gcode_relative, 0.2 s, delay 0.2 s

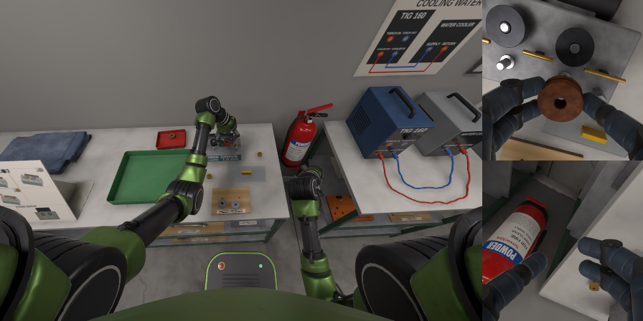R 461 -258 979, 45 -4 -89, -49 82 -29, 27, tips 0 -23 145, 12 22 147, -12 22 146. L 655 69 975, -2 5 -100, 24 -97 -5, 30, tips 0 24 144, 12 -23 146, -12 -24 146. Base. Head 0 57. Camera 104 0 1661, 54 0 -84, 0 -100 0

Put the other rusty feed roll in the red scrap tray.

T1 G91 G1 X0.0 Y0.0 Z0.0 A0.0 B0.0 C0.0 S27.3
T2 G91 G1 X1.5 Y8.4 Z14.1 A-0.2 B-2.5 C-0.3 S15.1
T2 M100 (index) 0.0 -1.1 0.2
T2 M100 (middle) 0.0 -1.4 0.5
